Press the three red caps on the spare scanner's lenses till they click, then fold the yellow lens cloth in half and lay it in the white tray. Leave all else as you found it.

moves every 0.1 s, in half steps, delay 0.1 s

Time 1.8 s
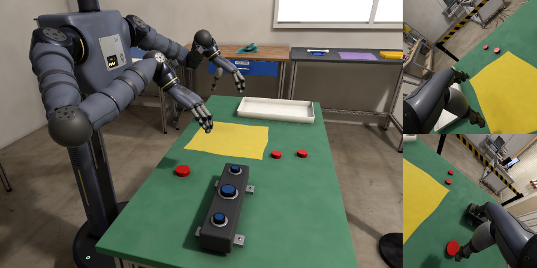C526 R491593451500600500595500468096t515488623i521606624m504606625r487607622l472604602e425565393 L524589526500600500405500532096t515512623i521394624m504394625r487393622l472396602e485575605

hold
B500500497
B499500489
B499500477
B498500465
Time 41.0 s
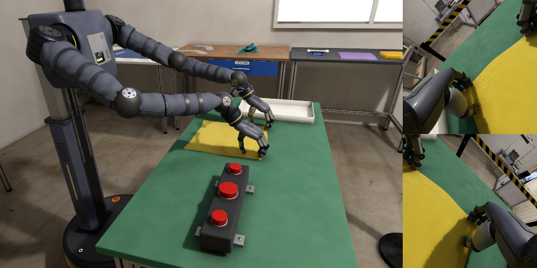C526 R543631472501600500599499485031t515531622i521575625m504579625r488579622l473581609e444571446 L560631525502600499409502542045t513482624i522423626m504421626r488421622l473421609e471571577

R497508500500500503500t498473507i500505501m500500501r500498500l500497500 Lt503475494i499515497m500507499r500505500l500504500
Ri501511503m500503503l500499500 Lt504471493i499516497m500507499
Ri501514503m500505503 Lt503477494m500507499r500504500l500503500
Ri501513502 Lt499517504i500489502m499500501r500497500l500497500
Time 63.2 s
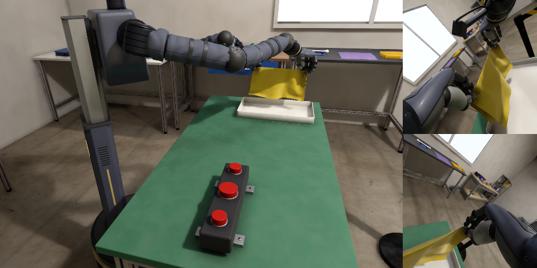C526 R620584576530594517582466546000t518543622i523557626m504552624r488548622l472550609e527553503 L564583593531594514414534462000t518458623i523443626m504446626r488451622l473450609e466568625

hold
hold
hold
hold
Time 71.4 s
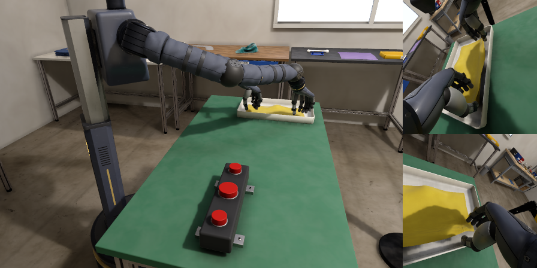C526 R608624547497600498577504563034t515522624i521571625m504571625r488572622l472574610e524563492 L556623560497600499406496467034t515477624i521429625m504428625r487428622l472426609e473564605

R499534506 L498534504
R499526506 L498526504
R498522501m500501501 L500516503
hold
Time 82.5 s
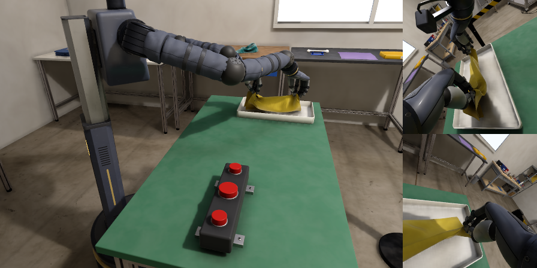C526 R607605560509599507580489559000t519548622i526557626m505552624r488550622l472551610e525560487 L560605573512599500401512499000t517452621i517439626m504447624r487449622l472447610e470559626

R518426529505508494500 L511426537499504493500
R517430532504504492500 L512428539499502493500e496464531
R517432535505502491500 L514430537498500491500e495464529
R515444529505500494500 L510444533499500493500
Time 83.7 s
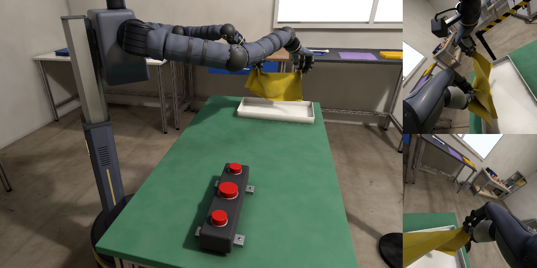C526 R613582571517598511581479555000t519548622i526557626m505552624r488550622l472551610e528551496 L565582585520598500402520502000t517452621i517439626m504447624r487449622l472447610e468547637

hold
hold
hold
hold
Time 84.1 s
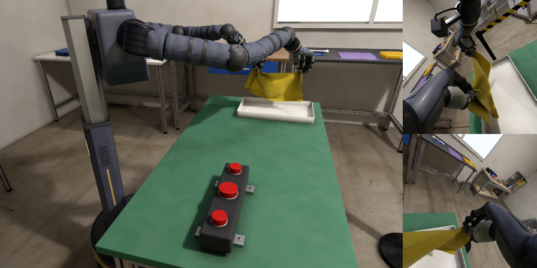C526 R613582571517598511581479555000t519548622i526557626m505552624r488550622l472551610e528551496 L565582585520598500402520502000t517452621i517439626m504447624r487449622l472447610e468547637

hold
hold
hold
hold
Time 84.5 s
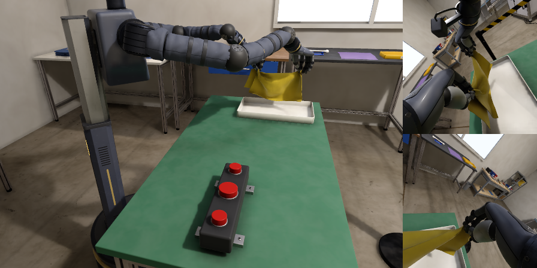C526 R613582571517598511581479555000t519548622i526557626m505552624r488550622l472551610e528551496 L565582585520598500402520502000t517452621i517439626m504447624r487449622l472447610e468547637

hold
hold
hold
hold
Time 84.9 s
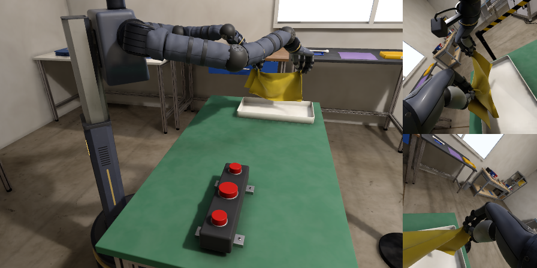C526 R613582571517598511581479555000t519548622i526557626m505552624r488550622l472551610e528551496 L565582585520598500402520502000t517452621i517439626m504447624r487449622l472447610e468547637

hold
hold
hold
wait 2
R501500504 L500500503
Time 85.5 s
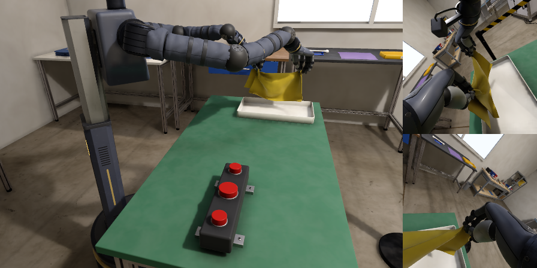C526 R613582571517598511581479555000t519548622i526557626m505552624r488550622l472551610e528551496 L565582585520598500402520502000t517452621i517439626m504447624r487449622l472447610e468547637

R505500519504500495500 L506500518500500497500
R511500537507498489500 L512500539501498494500
R518502557512498483500 L521500562499496493500
R525502574514498479500 L526502576498496491500
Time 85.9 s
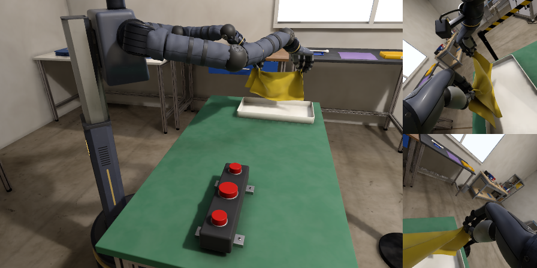C526 R615582576522596515580473554000t519548622i526557626m505552624r488550622l472551610e528551499 L566582590523597500403523501000t517452621i517439626m504447624r487449622l472447610e467548638

R525504582516498478500 L529502584500496490500
R526506579516496478500 L527504580500496490500
R522518564514498479500 L521516567499496493500e489504516
R515532546512500483500 L517534548501496494500
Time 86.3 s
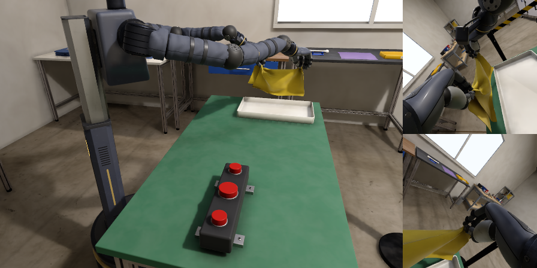C526 R621584593536590526573456552000t519548622i526556626m505552624r488550622l472551610e526553513 L573583607529596500404529498000t517452621i517439626m504447624r487449622l472447610e464549643

R507550522509500488500 L510548523
R500558497505500494500 L500558497
R494550469500500500500 L491548466502500499500
R487534447496500505500e509526430 L484536444504500499500
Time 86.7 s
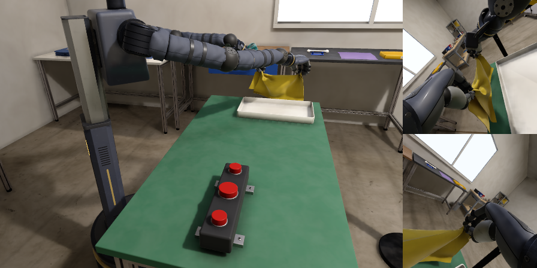C526 R622594597542586530570448550000t519548622i526556626m505552624r488550622l472551610e523557521 L574594611531595501405531497000t517452621i517439626m504447624r487449622l472447610e463554643

R482520431493500508500e511520413 L479522430506500498500
R479516428493500511500 L478516429506500498500
R479516430493500511500 L478516429506500498500
R480518435493500511500 L480520432506500498500
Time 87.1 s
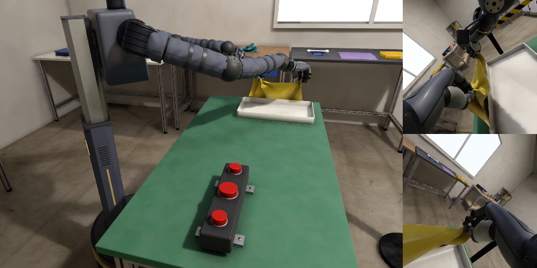C526 R618599582537589526572455552000t519548622i526556626m505552624r488550622l472551610e524562505 L570599597532595505405532498000t517452621i517439626m504447624r487449622l472447610e463559639

R482522438493500511500 L481524433506500498500e511516469
R482528438495500509500 L481528436506500498500
R483532439495498506500 L481532439507500499500
R484536444495498506500 L483536442507500499500
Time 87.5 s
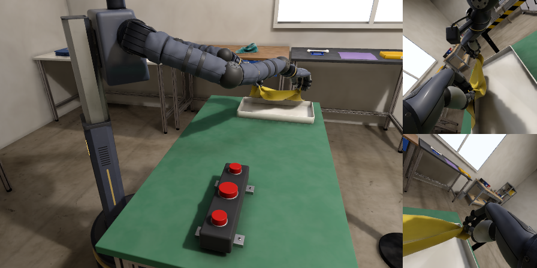C526 R614605569531593522575462554000t519548622i526556626m505552624r488550622l472551610e523564491 L566604583533594509406534499000t517452621i517439626m504447624r487449622l472447610e465563633

R486538450496500505500 L485538448
R486542453496500505500 L486544453504500499500
R487542457496500505500 L487544457
R489542460498500504500 L487542457503502498500e501520469
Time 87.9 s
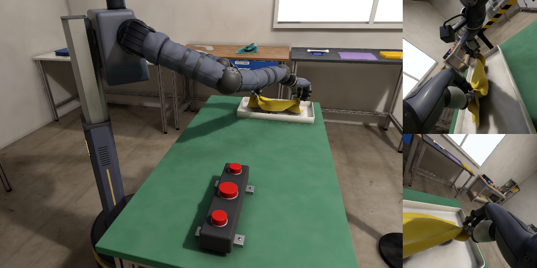C526 R611613558527594520576467555000t519548622i526557626m505552624r488550622l472551610e521567482 L563613572534593513406534501000t517452621i517439626m504447624r487449622l472447610e466568624

R489542463 L489542463e501518472
R490540467498500501500 L490540467e500518470
R491536472 L491536472
R493528478498500501500 L492530476
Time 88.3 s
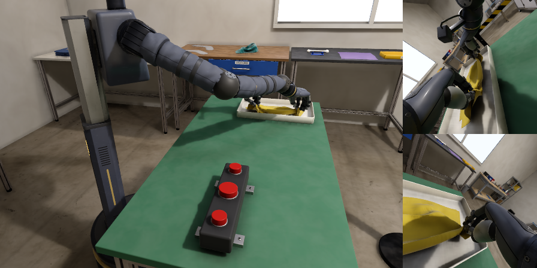C526 R609622550526595518577468556000t519548622i526557626m505552624r488550622l472551610e519569477 L561622564535593514406535502000t517452621i517439626m504447624r487449622l472447610e466573618

R495518486 L495516486
hold
R500500500
hold
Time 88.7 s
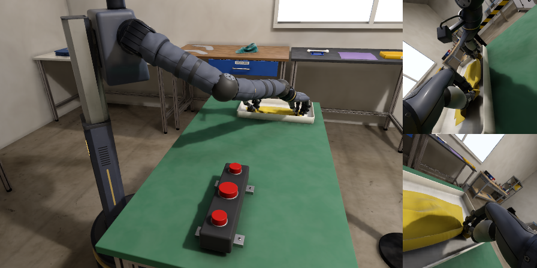C526 R608625548525595518577469556000t519548622i526557626m505552624r488550622l472551610e517570475 L560625561535593514406535502000t517452621i517439626m504447624r487449622l472447610e466575615

hold
L500500500
L496502501
R500500497 L486506501
L478508502
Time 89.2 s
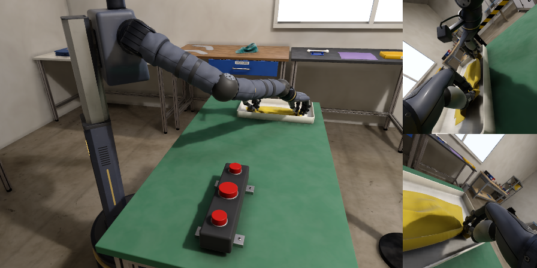C526 R608625548525595518577469556000t519548622i526557626m505552624r488550622l472551610e518570475 L559625562535593514406535502000t517452621i517439626m504447624r487449622l472447610e466575615

R500500497 L477508500
Rt500520489i494483493m500495498r500501500l500501500 L483506501t501482491i502521492m500504498r500499500l500499500
Rt498505497i495492496m500502500r500507500l500505500 Lt500497498i502511496m500497500r500492500l500494500
Rt497488502i497503499m499509501r500514501l499514500 L497500500t498515503i503498499m500488502r500490500l500486500
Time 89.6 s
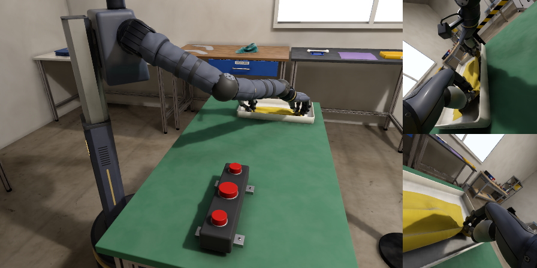C526 R608625547525595518577469556000t518548622i525557626m505552624r488550622l472551610e518570475 L555627562535593514406535502000t517452621i518439626m504447624r487449622l472447610e464577617

Rt498482503i498507499m500512502r500511500l500511500 Lt497522503i503494499m500486501r500486500l500488500
Rt497479503i498507499m500512501r500509500l500506499 Lt497523503i502492499m500488501r500489500l500493500
Rt499487502m500506501l501505499 Lt499513501m500495500l500494500
Rt500496500i499502500m500502500 Lt500504501i500498500
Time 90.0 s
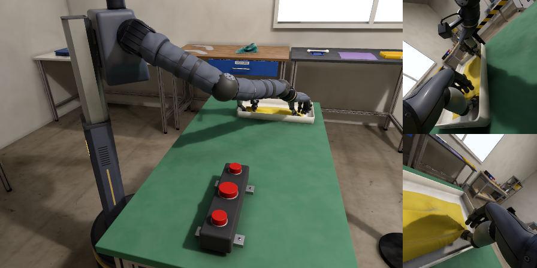C526 R608625547525595518577469556018t515530624i521564625m504564625r488563622l472563609e518570475 L555627562535593514406535502025t515473624i521434625m504433625r487434622l472435610e464577617

Rm500499500
R500492500t500499500i500501501m500501500r500503500l500503500 L498492501
R502480499t500499500 L494480502t500499500
R502468496 L491468505
